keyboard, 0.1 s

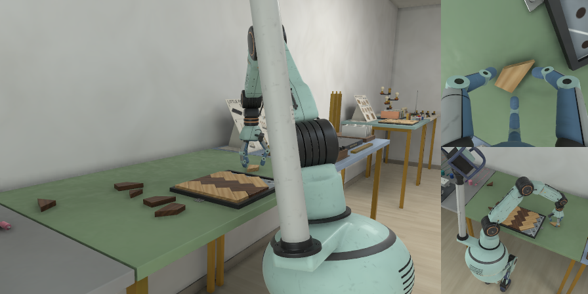R 130 297 1384, 4 100 0, -98 4 18, 69, tips 0 -43 147, 37 21 147, -37 21 147. Base. Camera 1130, 0 17 99, 100 -2 0

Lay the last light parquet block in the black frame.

> a1 f4 s1
